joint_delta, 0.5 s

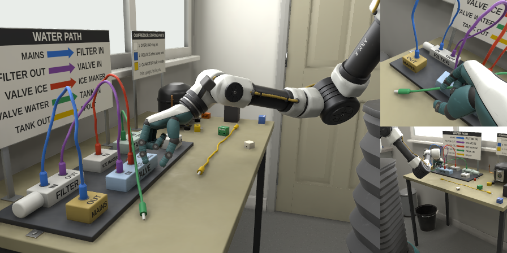R joints -4 36 111 36 -51 32, 482 -333 83, 24 37 -90, 96 -22 16, 12, tips 15 28 125, 15 66 126, 6 44 74, -10 40 66, -21 39 59. Torso joints 419. Base. Camera 547 388 353, -19 -95 -26, -98 20 0

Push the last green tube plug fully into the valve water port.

R606373422565404237501t500500500i500500500m500500500r500500500l500500500 B500500500
